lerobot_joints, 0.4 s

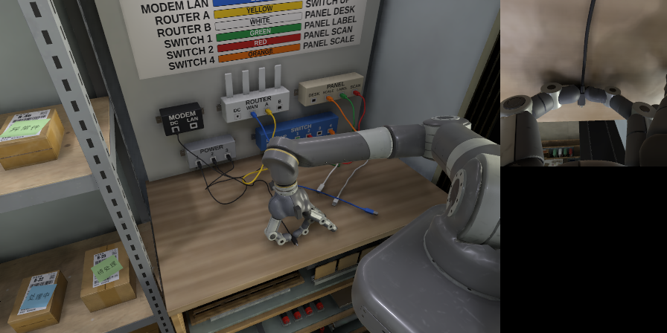R joints 60 106 78 121 -142 116 127, 446 16 4, -15 -5 -99, -22 -97 8, 6, tips 0 -17 156, 30 118 162, 0 12 158, -30 118 163. Torso joints 882. Base. Camera 2 438 711, 68 -44 -59, -56 -82 -4
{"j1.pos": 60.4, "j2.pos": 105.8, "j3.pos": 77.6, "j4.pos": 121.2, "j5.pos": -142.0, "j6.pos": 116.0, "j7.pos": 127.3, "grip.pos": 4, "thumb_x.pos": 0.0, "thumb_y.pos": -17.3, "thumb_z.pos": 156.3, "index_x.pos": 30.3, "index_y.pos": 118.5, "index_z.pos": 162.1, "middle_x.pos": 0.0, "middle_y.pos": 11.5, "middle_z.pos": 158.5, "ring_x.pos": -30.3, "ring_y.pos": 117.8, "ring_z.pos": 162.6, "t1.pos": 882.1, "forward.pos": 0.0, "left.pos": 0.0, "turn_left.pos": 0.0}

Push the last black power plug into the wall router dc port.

{"j1.pos": 60.1, "j2.pos": 103.4, "j3.pos": 80.2, "j4.pos": 122.6, "j5.pos": -139.5, "j6.pos": 117.7, "j7.pos": 127.3, "grip.pos": 0, "thumb_x.pos": 0.0, "thumb_y.pos": 1.6, "thumb_z.pos": 145.3, "index_x.pos": 30.3, "index_y.pos": 105.5, "index_z.pos": 170.8, "middle_x.pos": 0.0, "middle_y.pos": -18.5, "middle_z.pos": 137.4, "ring_x.pos": -30.3, "ring_y.pos": 105.7, "ring_z.pos": 171.0, "t1.pos": 882.2, "forward.pos": 0.0, "left.pos": 0.0, "turn_left.pos": 0.0}
